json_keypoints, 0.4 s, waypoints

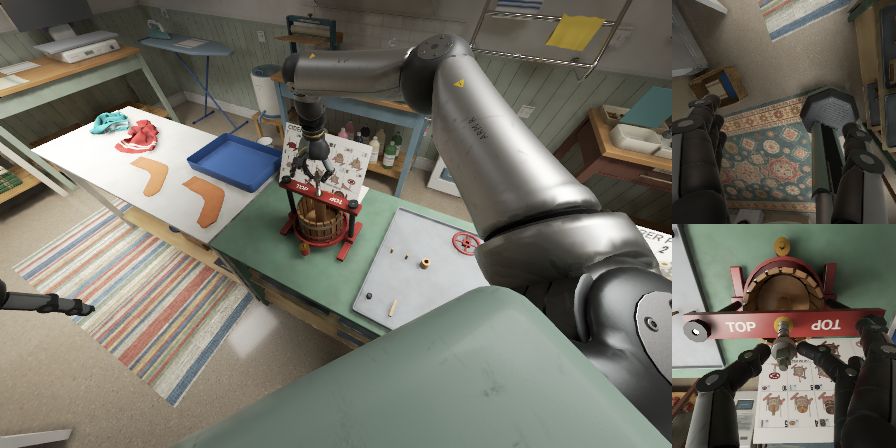R 683 -216 1105, 0 0 -100, 74 67 0, 27, tips 0 -24 144, 23 80 143, 0 21 146, -23 81 144. L 406 380 1217, -6 20 -98, 23 -95 -21, 126, tips 0 76 145, 23 -74 147, 0 -74 147, -23 -74 147. Base. Head -24 52. Camera 139 -44 1596, 55 -24 -80, -41 -91 0
{"right": {"points": [682.5, -216.0, 1225.3, 665.4, -231.9, 1105.2, 700.6, -200.3, 1105.3], "thumb": [0.0, -23.6, 144.4], "index": [23.0, 80.5, 143.5], "middle": [0.0, 21.5, 146.1], "ring": [-23.0, 81.1, 144.1]}, "left": {"points": [412.9, 356.1, 1334.2, 423.0, 311.0, 1201.5, 388.9, 449.7, 1232.2], "thumb": [0.0, 75.7, 144.9], "index": [23.0, -74.1, 146.5], "middle": [0.0, -74.1, 146.5], "ring": [-23.0, -74.1, 146.5]}, "base": [0.0, 0.0, 0.000], "head": [-0.418, 0.907]}

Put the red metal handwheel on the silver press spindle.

{"right": {"points": [682.3, -215.9, 1239.2, 661.0, -236.0, 1119.1, 704.9, -196.7, 1119.2], "thumb": [0.0, -30.9, 145.4], "index": [23.0, 94.6, 134.9], "middle": [0.0, 28.5, 146.7], "ring": [-23.0, 94.0, 135.6]}, "left": {"points": [412.8, 357.0, 1334.0, 422.6, 310.7, 1201.7, 388.3, 449.6, 1231.3]}, "base": [0.4, 0.3, 0.000], "head": [-0.409, 0.904]}
